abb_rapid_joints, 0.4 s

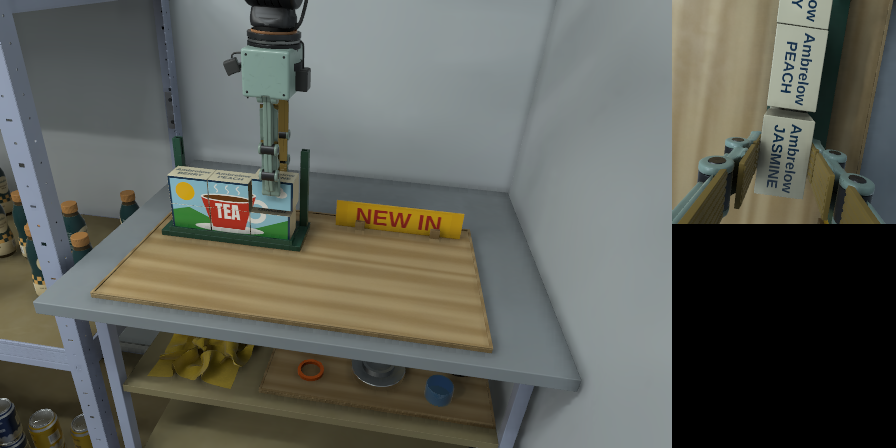R joints 4 48 78 0 54 85, 945 -70 149, 0 0 -100, 100 0 0, 49. Torso joints 151. Camera 116 -294 520, 87 11 -48, 15 -99 5
MoveAbsJ [4.4,48.0,78.3,0.0,53.8,85.4], vmax, fine, tool0;
g_MoveTo 48.9;
Set_torso [150.8];

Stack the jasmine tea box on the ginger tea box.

MoveAbsJ [4.0,48.4,78.6,0.0,53.1,85.7], vmax, fine, tool0;
g_MoveTo 47.4;
